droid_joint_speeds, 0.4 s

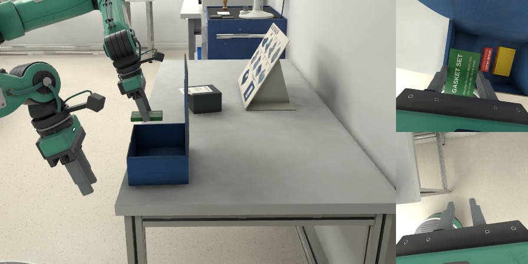R joints 66 84 -63 130 76 -79 46, 480 -402 942, 35 0 -94, 0 -100 0, 30. L joints 105 28 -111 112 79 -71 86, 566 78 910, 30 1 -95, 0 -100 -1, 56. Torso joints 570. Base. Camera 647 -1179 1349, 5 93 -37, 100 -6 -1

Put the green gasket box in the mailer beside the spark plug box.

[0.00, 0.00, 0.00, 0.00, 0.00, 0.00, 0.00, 0.72, -0.02, -0.08, 0.03, -0.03, 0.00, -0.02, 0.05, 0.58, 0.000, 0.000, 0.000, 0.000]
